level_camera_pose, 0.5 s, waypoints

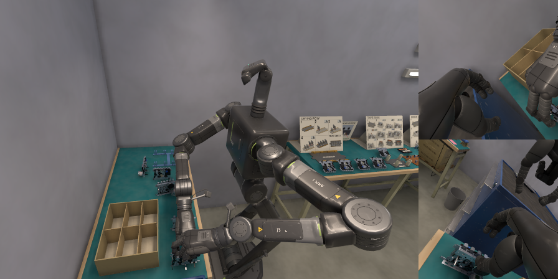R -18 778 508, 4 96 -26, 18 -26 -95, 42, tips 15 18 124, 23 76 125, 6 76 125, -10 40 66, -21 39 59. L -25 670 411, -34 94 0, 94 34 0, 42, tips 14 -19 124, 24 -75 125, 6 -75 125, -10 -40 66, -22 -40 59. Base. Camera 1686, 4 50 87, 100 -8 0
R496694377504596474518474405042t500500500i500500500m500500500r500500500l500500500 L494667353466594500594534500042t500500500i500500500m500500500r500500500l500500500 B500500500

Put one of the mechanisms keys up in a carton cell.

R497701378505597475519474405033t500505500i500495500m500493500 Lm500499500r500500499
